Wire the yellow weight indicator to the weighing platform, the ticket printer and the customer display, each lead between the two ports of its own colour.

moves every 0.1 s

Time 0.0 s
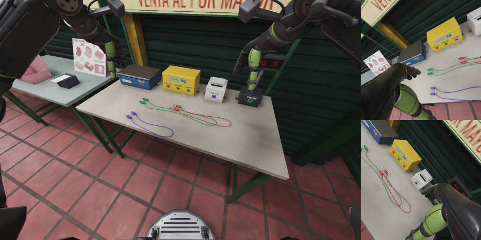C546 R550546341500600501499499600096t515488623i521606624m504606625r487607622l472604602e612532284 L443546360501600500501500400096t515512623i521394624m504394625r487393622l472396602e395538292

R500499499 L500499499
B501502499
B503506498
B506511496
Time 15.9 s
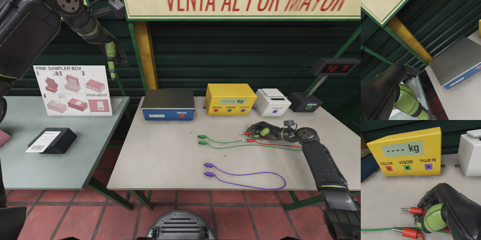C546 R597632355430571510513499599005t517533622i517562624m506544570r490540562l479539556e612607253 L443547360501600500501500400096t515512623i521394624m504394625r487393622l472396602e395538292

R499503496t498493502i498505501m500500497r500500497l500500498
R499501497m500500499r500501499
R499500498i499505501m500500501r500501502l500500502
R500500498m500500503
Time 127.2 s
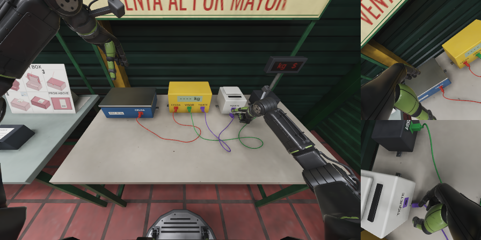C546 R582620385448554566577563510014t515526624i515567626m506544574r490540566l479539560e607595278 L443546360501600500501500400096t515512623i521394624m504394625r487393622l472396602e394538292

R494499498505494471500
R494499499505494471500e497498505
R493500499505495471500
R494501500505495473500
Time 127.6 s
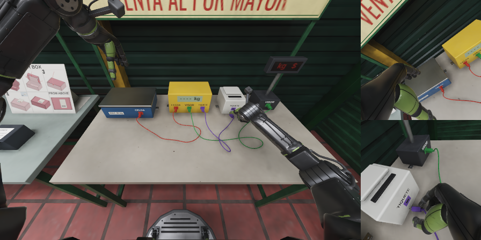C546 R580621385469567567595523520014t515526624i515567626m506544574r490540566l479539560e606594279 L443546360501600500501500400096t515512623i521394624m504394625r487393622l472396602e394538292

R494504501504495477500
R496506503503497483500
R498507504502498489500
R499507503501499495500
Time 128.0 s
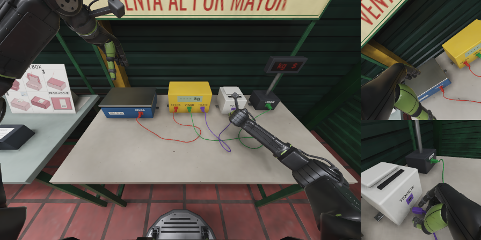C546 R579624386482571569597500525014t515526624i515567626m506544574r490540566l479539560e603596281 L443546360501600500501500400096t515512623i521394624m504394625r487393622l472396602e395538292

R500504502
R500501500
hold
R500499499
hold
R503501501
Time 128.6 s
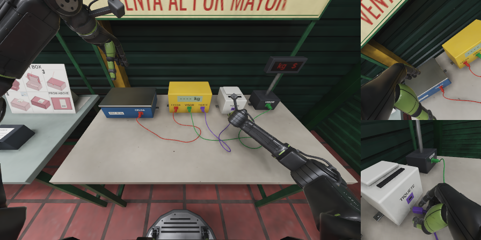C546 R579625387482570569597500525014t515526624i515567626m506544574r490540566l479539560e602597281 L443546360501600500501500400096t515512623i521394624m504394625r487393622l472396602e394538292

R506503504
R508506506
R507510506499500499500
R504511503
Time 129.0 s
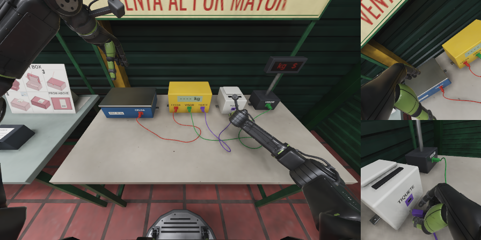C546 R582629389483571568597500525014t515526624i515567626m506544574r490540566l479539560e601597282 L443546360501600500501500400096t515512623i521394624m504394625r487393622l472396602e394538292

R501509500500500500500e498500501
R500506499
hold
hold
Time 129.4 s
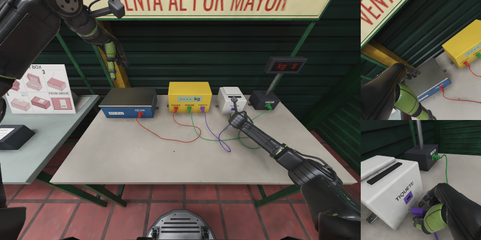C546 R583632390482571568597500525014t516526624i515567626m506544574r490540566l479539560e601597282 L443547360501600500501500400096t515512623i521394624m504394625r487393622l472396602e394538292

hold
R500499499t499505500i500495500
R500498499
Ri500494500
Rt499504500i500494500
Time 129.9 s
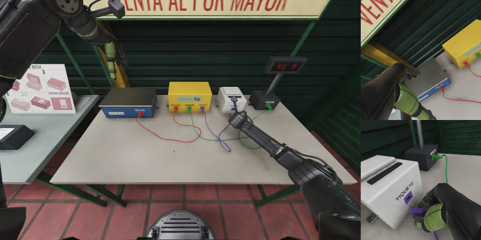C546 R582632390482571568597500525008t515531624i515563626m506544574r490540566l479539560e601597282 L443547360501600500501500400096t515512623i521394624m504394625r487393622l472396602e394538292

Rt500504500i501494500
Rt500504500i501494500
Rt500505500i501495500
R500498499t500504499i501495498
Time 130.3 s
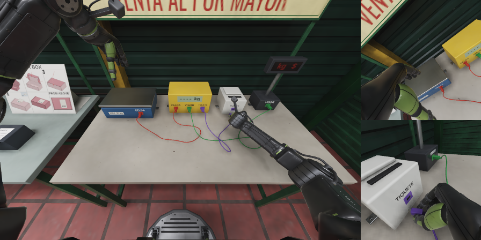C546 R583632390483571568597500525003t515533625i516558626m506544574r490540566l479539560e601597282 L443547360501600500501500400096t515512623i521394624m504394625r487393622l472396602e394538292

R500496496t500509497i501491496m500500497r500500498l500501498
R500493493t501513495i502487494r500500497l501500497
R500487487t501511496i501490496m500500497l501500497
R499482482500500502500t501506498i501494498m500500497r500500497l501501497
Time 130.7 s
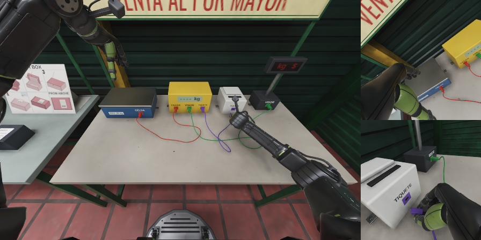C546 R583629387483571568597500525002t515534624i516557625m506544572r490540563l479539557e603597280 L443547360501600500501500400096t515512623i521394624m504394625r487393622l472396602e394538292

R500480478499501506500t501505499i501496499m500500497r500500497l500500498
R501482477498502510500t501507498i501494498m500500497l500500498
R502487477497503517500t501508498i501493498m500500497r500500497l500500498e517492486
R503491478496505524500t501509497i501491497m500500497l500501498e518492484
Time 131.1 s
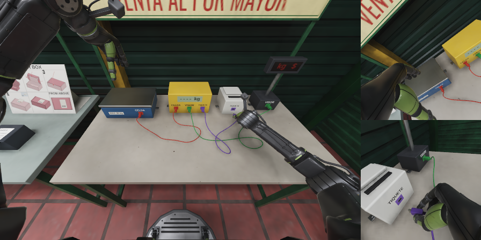C546 R583622378474569567596515522002t515533624i516557625m506544568r490540560l479539554e610594275 L443547360501600500501500400096t515512623i521394624m504394625r487393622l472396602e394538292

R503493479496505527500t501511497i501490497m500500497r500501497l500501498
R503495480496505528500t501512496i502489496m500500497l500501498
R503495480495505529500m500500497
R502496479495505529500m500501498r499501499l500501499
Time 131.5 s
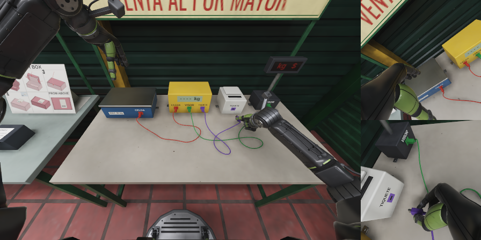C546 R583619369452558566583554513002t515534624i516557625m506544564r490541557l478541552e617592266 L443546360501600500501500400096t515512623i521394624m504394625r487393622l472396602e394538292

R502496479495505529500m500501498l500501499
R502496479495505528500e514492476
R502496479496505528500r500501499e514490475
R501496478496505529500
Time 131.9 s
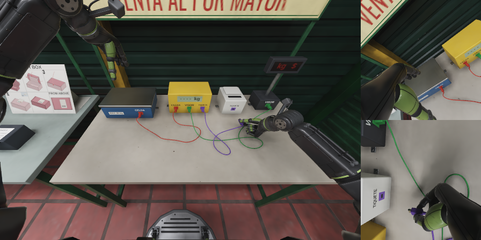C546 R583617360436539567554584503002t515534624i516557625m506545563r490542557l478542551e623589256 L443547360501600500501500400096t515512623i521394624m504394625r487393622l472396602e394538292

R501497479495505529500
R501497482495504527500
R500498490496504523500
R500500500498503518500t502510497i501491497
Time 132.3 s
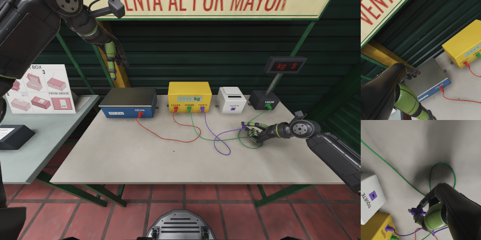C546 R584616354430517569517598494002t515534624i516557625m506545563r490543556l478542551e626587247 L443547360501600500501500400096t515512623i521394624m504394625r487393622l472396602e394538292

R499503514499502512500t502509497i501492497
R500505525499501506500t501505499i500496499m500500501
R499506532m500499502r500500501l501499501
R499506536m500499503r500500502l501499502
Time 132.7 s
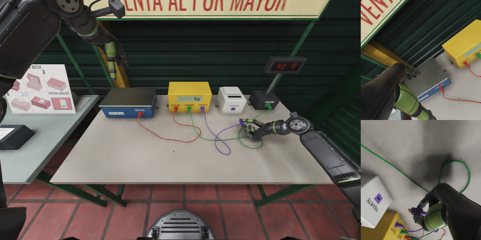C546 R584618363430509571505600492003t516534624i516558626m506545563r490542556l478542551e620594255 L443547360501600500501500400096t515512623i521394624m504394625r487393622l472396602e394538292

R499506537500500500500i501493498
R499506535t501506498i501492497m500500501
R499505532t501508498i502491497m500500499r500500499
R500504527t501510497i502490497l500501499
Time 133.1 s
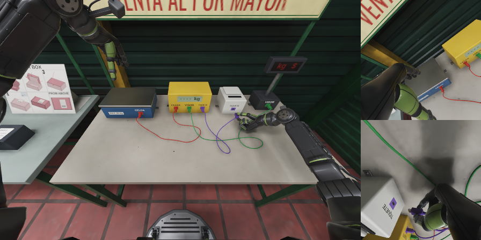C546 R584621379429509570505600492002t516533624i516557625m506544565r490542558l479541553e611597270 L443547360501600500501500400096t515512623i521394624m504394625r487393622l472396602e394538292

R500503519t501511497m500501498r500501498
R499501511t501509497i501491497l500501499
R499500504t501508498i501492497l500500499
Rt501505499i500495498
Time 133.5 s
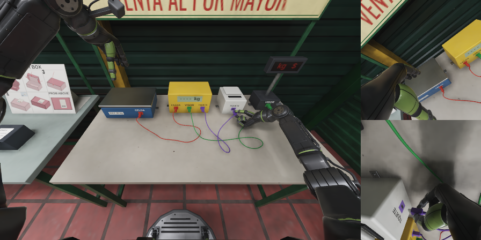C546 R584622385430509570505600492003t516534624i516557626m506545563r490543556l478542551e607596276 L443547360501600500501500400096t515512623i521394624m504394625r487393622l472396602e394538292

R500498499m500499501r500499501l500499501
Rm500499502r500499502l501499502
hold
R500499500
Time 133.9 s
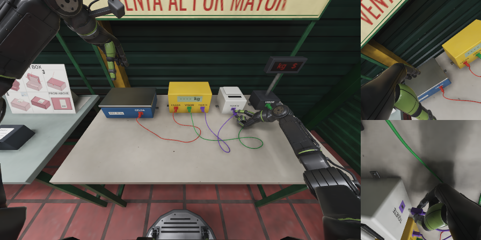C546 R584622385430509571505600492003t516533624i516558625m506544565r490542558l479541553e607596276 L443547360501600500501500400096t515512623i521394624m504394625r487393622l472396602e394538292

R502501503502500503500
R503504506503499506500
R503504507503500506500
R502502507502500504500
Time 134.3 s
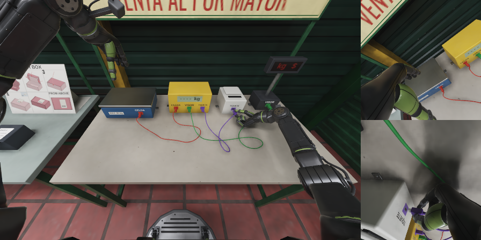C546 R585624388429502570498600495003t516534624i516558625m506544565r490542558l479541553e605597279 L443547360501600500501500400096t515512623i521394624m504394625r487393622l472396602e394538292

R501500504
hold
hold
hold
R499499499501500499500
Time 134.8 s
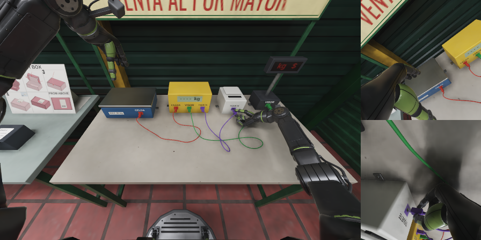C546 R586624389429501570497600496003t516534624i516558625m506544565r490542558l479541553e603596280 L443547360501600500501500400096t515512623i521394624m504394625r487393622l472396602e394538292

R498499500502500499500
R498499502
R499499504
R500498503
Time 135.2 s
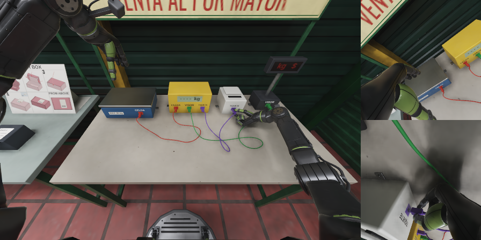C546 R585624390429500570498600497003t516534624i516558625m506544565r490542558l479541553e603597281 L443547360501600500501500400096t515512623i521394624m504394625r487393622l472396602e394538292

hold
Rt501506498i501493498m500500501
Rt501508498i501492498m500501500
Rt501510497i501490497m500500499r500500499l500501499
